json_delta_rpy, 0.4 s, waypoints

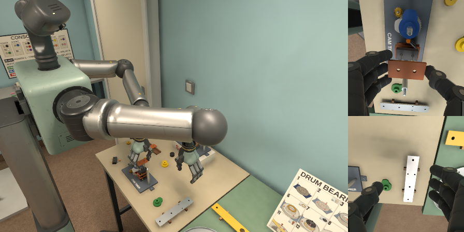R 438 -290 189, 0 0 -100, 17 -99 0, 73, tips 0 -46 145, 23 45 147, 0 44 147, -23 45 146. L 336 -49 138, -3 1 -100, 100 0 -3, 54, tips 0 38 145, 23 -29 146, 0 -34 146, -23 -30 146. Base. Camera -56 -811 939, 53 66 -53, 78 -62 0

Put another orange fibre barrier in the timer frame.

{"right": {"position": {"x": -0.1, "y": 0.2, "z": 0.1}, "thumb": {"thumb_x": 0.0, "thumb_y": -0.5, "thumb_z": 0.0}, "index": {"index_x": 0.0, "index_y": -0.2, "index_z": 0.0}, "middle": {"middle_x": 0.0, "middle_y": 0.4, "middle_z": 0.0}, "ring": {"ring_x": 0.0, "ring_y": 0.4, "ring_z": 0.0}}, "left": {"position": {"x": 0.1, "y": 0.7, "z": -8.4}, "grip": 0.31, "thumb": {"thumb_x": 0.0, "thumb_y": -4.5, "thumb_z": -0.6}, "index": {"index_x": 0.0, "index_y": 0.3, "index_z": -0.2}, "middle": {"middle_x": 0.0, "middle_y": 5.1, "middle_z": -0.7}, "ring": {"ring_x": 0.0, "ring_y": 0.7, "ring_z": -0.5}}, "base": {"forward": 0.2, "left": 0.0, "turn_left": 0.0}}
